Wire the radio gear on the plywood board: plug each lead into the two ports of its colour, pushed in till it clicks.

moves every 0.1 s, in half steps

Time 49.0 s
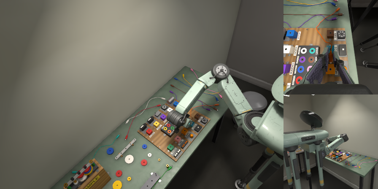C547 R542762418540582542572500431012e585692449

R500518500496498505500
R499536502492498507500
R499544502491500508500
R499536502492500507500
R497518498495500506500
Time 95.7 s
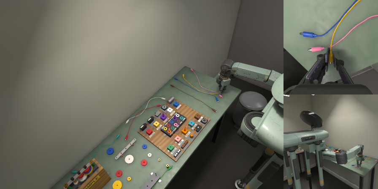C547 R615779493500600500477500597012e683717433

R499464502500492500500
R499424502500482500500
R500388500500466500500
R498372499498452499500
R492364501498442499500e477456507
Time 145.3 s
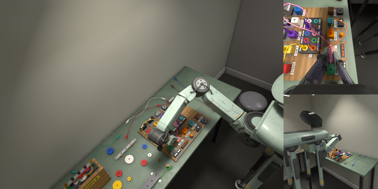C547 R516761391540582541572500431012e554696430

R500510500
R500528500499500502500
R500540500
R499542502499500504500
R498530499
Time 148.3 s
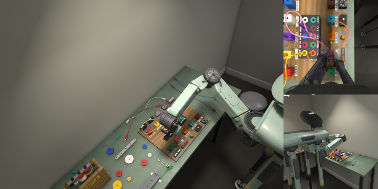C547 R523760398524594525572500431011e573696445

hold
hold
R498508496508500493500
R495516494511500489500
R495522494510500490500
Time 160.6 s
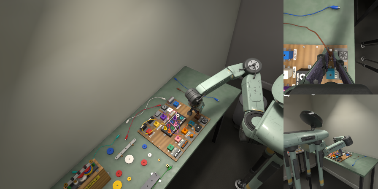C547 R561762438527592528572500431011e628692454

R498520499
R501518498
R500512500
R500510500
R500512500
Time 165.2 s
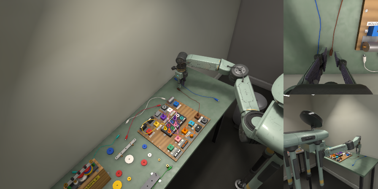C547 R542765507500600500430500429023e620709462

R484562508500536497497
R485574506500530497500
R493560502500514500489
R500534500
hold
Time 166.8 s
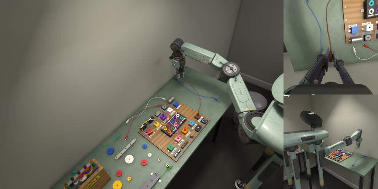C547 R540739504508599488421500439012e604699457

R500470379485492486500
R501490362484494485500
R500500356482494484500
R500502356481494485500
R500502356481494485500
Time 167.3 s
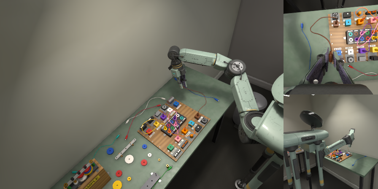C547 R540735471521595477425501434012e610694456

R501500354481494485500
R500502353484494485500
R499506355484494485500
R500530366483494487500
R501558382484494488500e478516506
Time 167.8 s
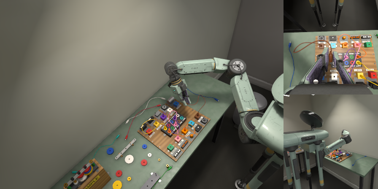C547 R540737434535588466429501430012e608692455

R502590423486496489500e479534514
R501606463489498489500
R503602487
R501578496497500498500
R501542498
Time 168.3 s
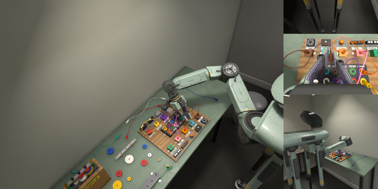C547 R540759424542582461431501428012e604702459

R500516500
hold
hold
R500500500
R500510500
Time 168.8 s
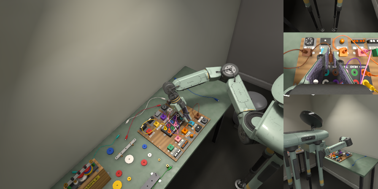C547 R540761424542582461431501428012e604703459

R500528500500498503500
R500540500
R500540500
R497528500502500501500
R494510505
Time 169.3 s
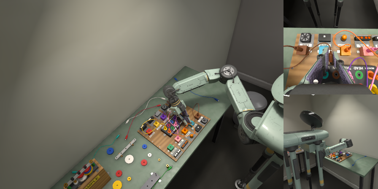C547 R540770424541583462431500427012e604707460

R491496508
R490488510504502505500
R490488510507500508500
R490488510510500510500
R491492508513500513500
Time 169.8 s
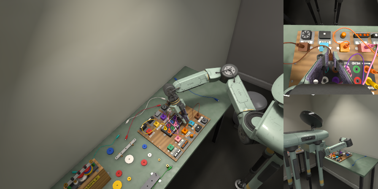C547 R537767426536587466431500427012e604705460

R494494508513500515500
R495496506513500515500
R495498506515500514500e520496500
R495500504510500510500e513504503
hold
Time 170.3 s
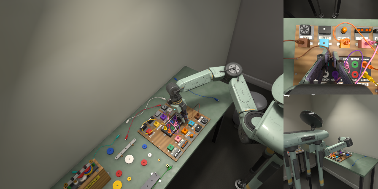C547 R536766427526593475431500427012e609702459

R500498500
R502494497e502510504
R497482498502500501494e499512504
R485464503502500501494e488498499
R469464507500500500494
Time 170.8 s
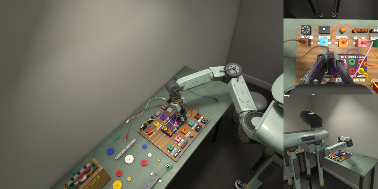C547 R534761428525594476431500427012e608703460

R457478510500500500500
R463496509
R481500505
hold
hold
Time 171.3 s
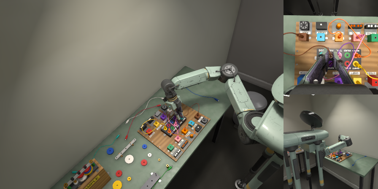C547 R528760429525594476431500427011e602703459

hold
R499508502498502496500
R498518503495502494500
R498522503
R499522502
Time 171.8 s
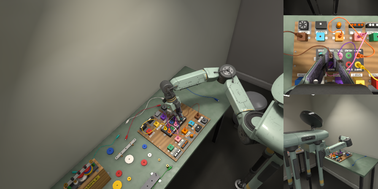C547 R528763429528592473431500428011e601705459

R500516500
R500512500
R500512500
R500512500
R501516498
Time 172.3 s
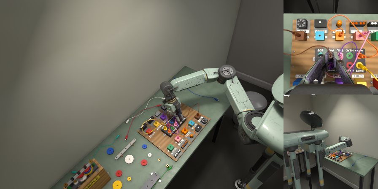C547 R528765429528592473431500428011e600706459

R501518498
R501520498
R501524498
R501526498
R501528498
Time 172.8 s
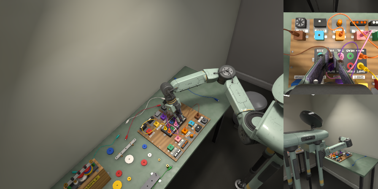C547 R528767429527592473431500428011e600707460

hold
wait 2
R500512500
R500504500501500498510
R500502500500500500506
R500502500500500500500
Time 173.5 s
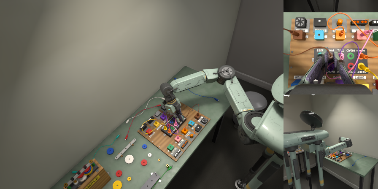C547 R528768429528592474431500428017e600707460

hold
R500494500
R500466500500498500500
R500430500502492501507
R500396500503468502500
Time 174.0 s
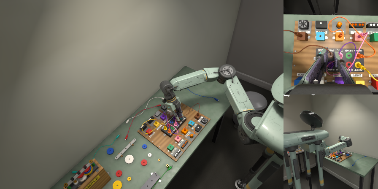C547 R528761429528592474432500426018e600704459

R505380504504442505500
R528388519504424508500
R555404540504416511500
R580442557503412510500e576484503
R593476567503412510500e602496506
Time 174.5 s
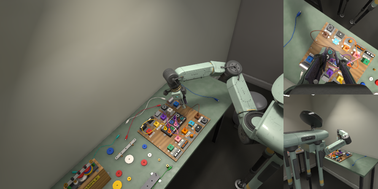C547 R538736436529596497490500401024e607695456

R599496569500410510500e620510505
R599498569497410510500e628520501
R595500566495412509500e635508483
R592500564494412508500e637502467
R594502565492410507500e636508458
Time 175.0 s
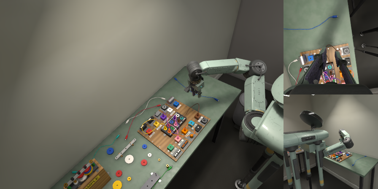C547 R562735454515598513564501423024e641697453

R591500563491412505500e624518454
R594500565491410505500e616522448
R597502565490408503500e603522446
R597506565489410501500e586520448
R597518565488410499500e571520451
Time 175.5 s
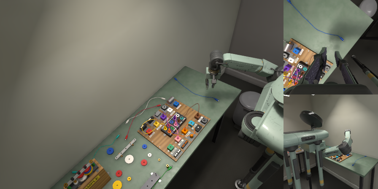C547 R586735470501599510600500490024e669703441

R583552556490410497500e555526462
R559586541491416495500e538530477
R533606523491424495500e525534491
R512604507494438495500e512542504
R503590500498460496500e507542508
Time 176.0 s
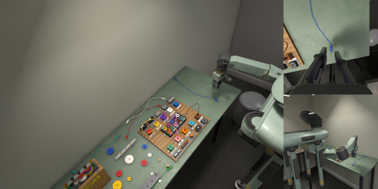C547 R600756479499600501583500556024e678711436

R498566499500482497500
R498534499
hold
hold
hold
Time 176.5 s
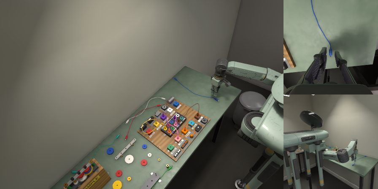C547 R600765479500600500578499563024e679716436

R505534494499502502497
R510566487
R509574489499502502500
R504558495
R501534498
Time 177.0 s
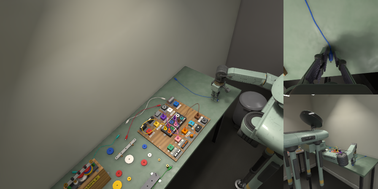C547 R601779477500600499579501562021e682723435

hold
R500500500
R500498500502500501488
hold
R500500500
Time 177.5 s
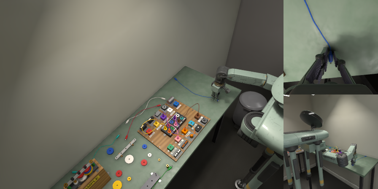C547 R602779477499600500579501562014e682724435

hold
hold
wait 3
R500466500500502500500
R500426500502506501500
R499390502506516502500
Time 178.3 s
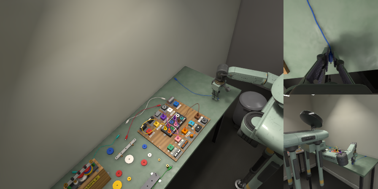C547 R601772477499600501580501561012e682720434

R499372502511528506500
R494366501514538508500
R481368498514542508500
R445392493515544507500e464416497
R407422486519546505500e440428525
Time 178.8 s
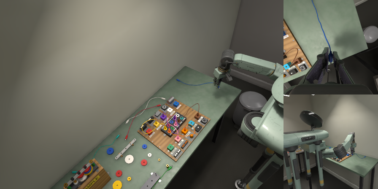C547 R597740477495599513594500533012e679702431

R379458480520550503500e418458558
R369486477520550503500e395494586
R364500476522550502500e375488583
R366502477523550500500e359456558
R367500476522550497500e343454546
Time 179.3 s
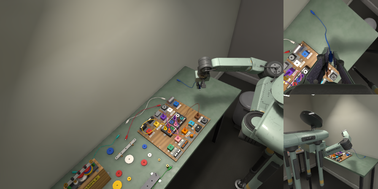C547 R564735471505595532599499490012e651693447

R366500474522550497500e328464536
R366504477519548495500e320468517
R370506478519548495500e320470497
R379530477518546493500e325494491
R399564480516542492500
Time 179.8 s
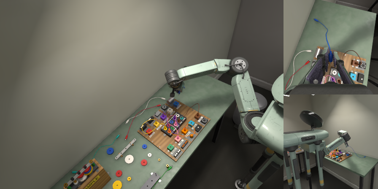C547 R531737465526587542586499449012e605686451

R437594489515536491500
R474604495511530493500
R497596500505518496500
R502570501503508500500
R502538501
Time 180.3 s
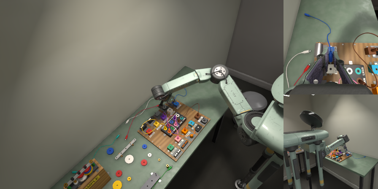C547 R523760463540582541572499431012e586696452

R500514500
hold
hold
R503518500499500502500
R503536500498500503500
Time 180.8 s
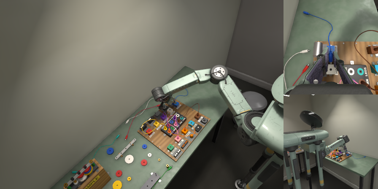C547 R523762463540582541572500431012e586698452

R503544500498500503500
R501536498496500502500
R496518495
R493502492499500502500
R490492490498500503500
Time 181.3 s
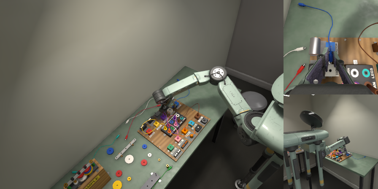C547 R522769462538584539572500431012e586701454

R492488491495500506500
R490488490491500508500
R490488490490500510500
R491492493487500513500
R492496494486500515500
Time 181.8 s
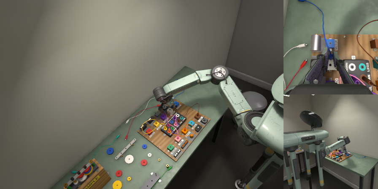C547 R520767460532589533572500431012e589701455

R495498494486498515500
R496498495489498511500
R498500499492500507500
hold
R500496500
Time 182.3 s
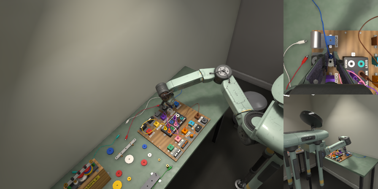C547 R520766459525593526572500431012e594702457

R502488501500500500494
R502464501500500500494
R502438501500498500494
R499408492500496500500
R498400476500494500500
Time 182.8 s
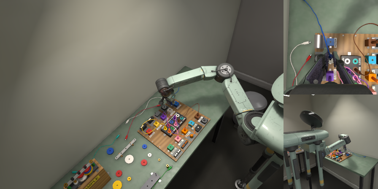C547 R520754459524594526573500432011e595697455

R494424439500492500500
R488460405500492500500
R487492383498490499500
R487514386498492499500
R492546418498492499500
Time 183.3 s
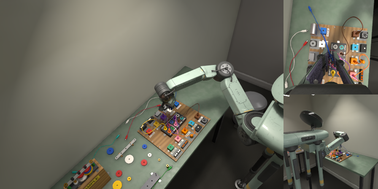C547 R517745436522594528578500438011e589690449

R494572452498494499500
R498574483497496500500
R499562494
R501532498499498502500
hold
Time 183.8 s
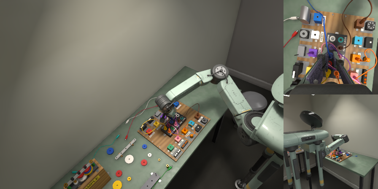C547 R517760430521594528581500441011e586696451

hold
hold
hold
R497508500505500496500
R496518499509500495500
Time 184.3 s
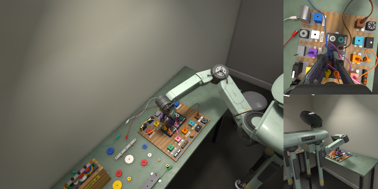C547 R517760430521593529581500441011e585696451

R496522499
R500522500
R502518501
R500514500
R498510499
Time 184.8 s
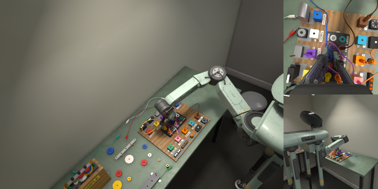C547 R516765430523592532581500441011e583697451

R500512500
R500516500
R502518501
R500518503
R500522503
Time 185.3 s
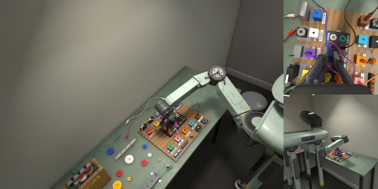C547 R516766430522592532581501441011e582698451

R502526504
R502528504
hold
hold
R500512503
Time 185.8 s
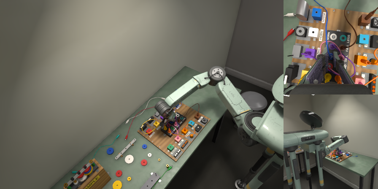C547 R516767430522592532581501441011e582698451

R500504500498500499510
R500502500498500499506
hold
hold
R500494500
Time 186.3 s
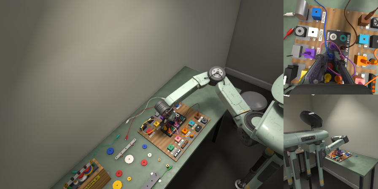C547 R516768430523592531581500441017e582699451

R499464502500504500500
R499426502499510502506
R500390500496532505500
R504374505494556508500
R512384537493574509500
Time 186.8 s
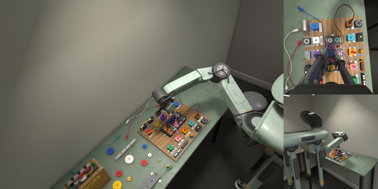C547 R516745431526594522562501421017e585690448

R521410572493582509500
R530446604493588512500
R534480620497590513500
R535498631499594514500e556524528
R533502627502592514500e551532529
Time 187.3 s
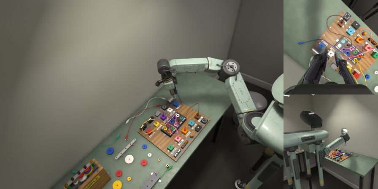C547 R524735459522598497487500401024e598688451

R533504627505592514500
R532502626507590513500
R534504630510592513500
R532514626511588511500
R530548612514588508500
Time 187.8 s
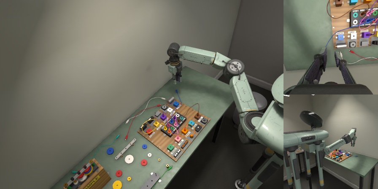C547 R532737491505600492419500441024e607692455

R523584588515582507500
R514610551514574505500e538550527
R504612521510560503500e536552523
R499596502509536502500e525540517
R498570499504516501500
